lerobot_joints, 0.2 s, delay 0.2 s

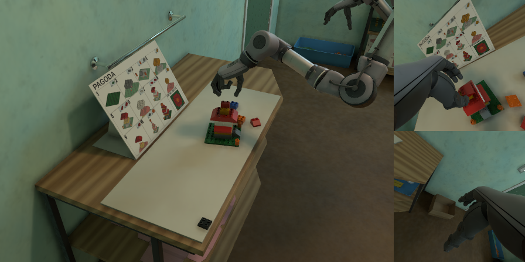R joints -6 6 135 0 -91 0, 401 -303 992, 1 -10 -100, 100 1 1, 96, tips 15 -12 123, 26 105 124, 5 106 125, -16 106 122, -40 102 103. L joints 0 32 106 8 -75 38, 473 483 944, -1 5 -100, -87 -49 -2, 45, tips 15 -17 124, 23 -76 125, 5 -77 125, -11 -40 66, -27 -37 60. Torso joints 534. Base. Camera -153 1403 1583, 52 -62 -59, -77 -64 0
{"right_j1.pos": -6.0, "right_j2.pos": 5.8, "right_j3.pos": 134.7, "right_j4.pos": 0.1, "right_j5.pos": -91.3, "right_j6.pos": 0.1, "right_grip.pos": 100, "right_thumb_x.pos": 15.0, "right_thumb_y.pos": -12.1, "right_thumb_z.pos": 123.0, "right_index_x.pos": 25.9, "right_index_y.pos": 105.5, "right_index_z.pos": 124.4, "right_middle_x.pos": 5.0, "right_middle_y.pos": 106.4, "right_middle_z.pos": 125.3, "right_ring_x.pos": -16.1, "right_ring_y.pos": 106.2, "right_ring_z.pos": 121.7, "right_little_x.pos": -39.7, "right_little_y.pos": 102.0, "right_little_z.pos": 103.2, "left_j1.pos": -0.2, "left_j2.pos": 32.3, "left_j3.pos": 105.9, "left_j4.pos": 8.1, "left_j5.pos": -74.5, "left_j6.pos": 37.5, "left_grip.pos": 46, "left_thumb_x.pos": 15.4, "left_thumb_y.pos": -17.0, "left_thumb_z.pos": 124.1, "left_index_x.pos": 23.1, "left_index_y.pos": -76.3, "left_index_z.pos": 125.4, "left_middle_x.pos": 5.0, "left_middle_y.pos": -76.7, "left_middle_z.pos": 125.2, "left_ring_x.pos": -11.3, "left_ring_y.pos": -40.0, "left_ring_z.pos": 65.7, "left_little_x.pos": -27.0, "left_little_y.pos": -37.4, "left_little_z.pos": 59.6, "t1.pos": 533.8, "forward.pos": 0.0, "left.pos": 0.0, "turn_left.pos": 0.0}

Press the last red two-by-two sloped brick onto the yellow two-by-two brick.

{"right_j1.pos": -6.0, "right_j2.pos": 5.6, "right_j3.pos": 134.8, "right_j4.pos": 0.0, "right_j5.pos": -91.3, "right_j6.pos": 0.0, "right_grip.pos": 100, "right_thumb_x.pos": 15.0, "right_thumb_y.pos": -12.0, "right_thumb_z.pos": 123.1, "right_index_x.pos": 25.9, "right_index_y.pos": 105.4, "right_index_z.pos": 124.4, "right_middle_x.pos": 5.0, "right_middle_y.pos": 106.3, "right_middle_z.pos": 125.3, "right_ring_x.pos": -16.1, "right_ring_y.pos": 106.2, "right_ring_z.pos": 121.8, "right_little_x.pos": -39.7, "right_little_y.pos": 102.0, "right_little_z.pos": 103.2, "left_j1.pos": -1.6, "left_j2.pos": 12.9, "left_j3.pos": 110.8, "left_j4.pos": -16.1, "left_j5.pos": -85.1, "left_j6.pos": 48.1, "left_grip.pos": 32, "left_thumb_x.pos": 15.4, "left_thumb_y.pos": -24.5, "left_thumb_z.pos": 123.4, "left_index_x.pos": 23.0, "left_index_y.pos": -72.1, "left_index_z.pos": 125.0, "left_middle_x.pos": 5.0, "left_middle_y.pos": -73.1, "left_middle_z.pos": 124.3, "left_ring_x.pos": -11.3, "left_ring_y.pos": -40.0, "left_ring_z.pos": 65.5, "left_little_x.pos": -27.1, "left_little_y.pos": -37.4, "left_little_z.pos": 58.6, "t1.pos": 533.8, "forward.pos": 0.0, "left.pos": 0.0, "turn_left.pos": 0.0}
